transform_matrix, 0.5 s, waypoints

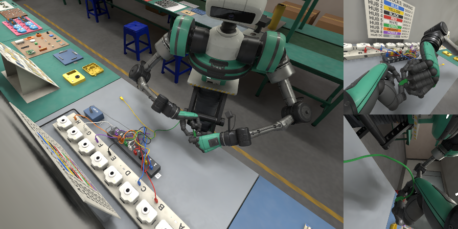R 397 -17 112, 48 60 -64, -75 66 5, 1, tips 18 34 107, 18 56 109, 7 44 66, -10 40 59, -21 39 53. L 396 -22 97, -49 -58 -65, -77 64 0, 2, tips 18 -35 106, 19 -58 108, 6 -45 63, -10 -42 56, -22 -42 51. Base. Camera 915 -13 796, -65 -16 -74, -29 95 6
right matrix: -0.455 -0.749 0.481 0.397 -0.455 0.660 0.597 -0.017 -0.765 0.053 -0.642 0.112; gripper: 0.001; thumb: 0.018 0.034 0.107; index: 0.018 0.056 0.109; middle: 0.007 0.044 0.066; ring: -0.010 0.040 0.059; little: -0.021 0.039 0.053
left matrix: -0.416 -0.766 -0.490 0.396 -0.496 0.642 -0.584 -0.022 0.762 0.000 -0.647 0.097; gripper: 0.002; thumb: 0.018 -0.035 0.106; index: 0.019 -0.058 0.108; middle: 0.006 -0.045 0.063; ring: -0.010 -0.042 0.056; little: -0.022 -0.042 0.051
base: 0.000 0.000 0.000

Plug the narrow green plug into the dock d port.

right matrix: -0.456 -0.749 0.480 0.397 -0.455 0.660 0.598 -0.016 -0.765 0.054 -0.641 0.111; gripper: 0.000; thumb: 0.021 0.057 0.092; index: 0.024 0.033 0.092; middle: 0.007 0.045 0.062; ring: -0.010 0.042 0.056; little: -0.021 0.040 0.051
left matrix: -0.416 -0.766 -0.489 0.396 -0.496 0.643 -0.584 -0.023 0.762 -0.001 -0.647 0.097; gripper: 0.006; thumb: 0.018 -0.032 0.107; index: 0.019 -0.061 0.108; ring: -0.010 -0.042 0.057
